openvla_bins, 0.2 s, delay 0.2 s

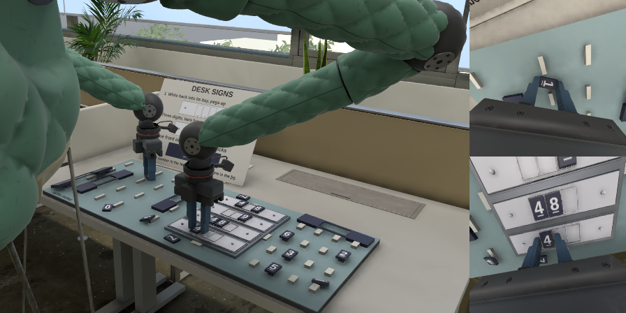R -85 162 1088, -3 94 33, 81 22 -54, 27. L -259 54 1409, -4 94 34, 47 32 -83, 33. Camera 560, 3 -94 -34

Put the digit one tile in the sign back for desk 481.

132 117 122 127 127 129 97 130 118 121 128 124 126 63
